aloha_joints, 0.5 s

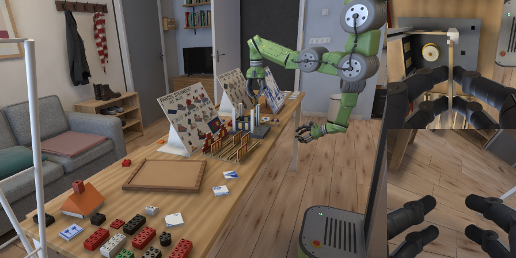R joints 80 -37 49 22 113 -66 -71, 322 -364 636, 88 -22 -42, 5 -84 55, 29, tips 18 -23 147, 18 22 147, -18 22 147, -18 -22 147. L joints -26 -1 86 23 52 -138 78, 504 -6 965, 0 0 -100, -100 1 0, 0, tips 19 6 147, 18 -8 147, -18 -8 146, -18 6 146. Torso joints 719. Base. Camera 130 1302 1278, 47 -81 -34, -87 -48 -7
[-0.449, -0.023, 1.505, 0.402, 0.915, -2.407, 1.357, 0.00, 0.019, 0.006, 0.147, 0.018, -0.008, 0.147, -0.018, -0.008, 0.146, -0.018, 0.006, 0.146, 1.395, -0.646, 0.863, 0.382, 1.970, -1.152, -1.235, 0.23, 0.018, -0.023, 0.147, 0.018, 0.022, 0.147, -0.018, 0.022, 0.147, -0.018, -0.022, 0.147, 0.719, 0.000, 0.000, 0.000]

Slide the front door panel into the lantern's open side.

[-0.441, -0.046, 1.498, 0.422, 0.903, -2.390, 1.337, 0.00, 0.019, -0.011, 0.137, 0.018, 0.016, 0.133, -0.018, 0.016, 0.133, -0.018, -0.017, 0.133, 1.395, -0.646, 0.863, 0.382, 1.970, -1.152, -1.235, 0.24, 0.018, -0.023, 0.147, 0.018, 0.023, 0.147, -0.018, 0.023, 0.147, -0.018, -0.023, 0.147, 0.719, 0.000, 0.000, 0.000]
